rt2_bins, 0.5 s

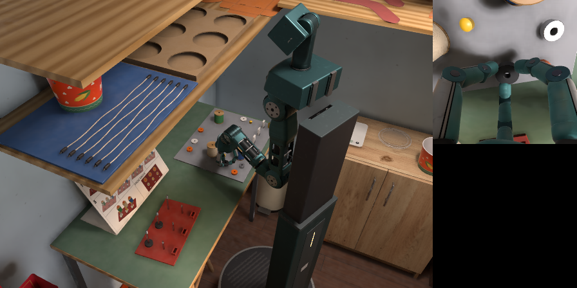R 367 -3 929, 0 0 -100, -95 32 0, 27, tips 0 -19 152, 20 12 152, -19 11 152. Base. Camera -610 916 2223, 56 -50 -66, -66 -75 1

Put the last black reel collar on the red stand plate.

0 121 218 155 128 128 143 235 128 128 128 128 128 128 128 128 128 128 128 128
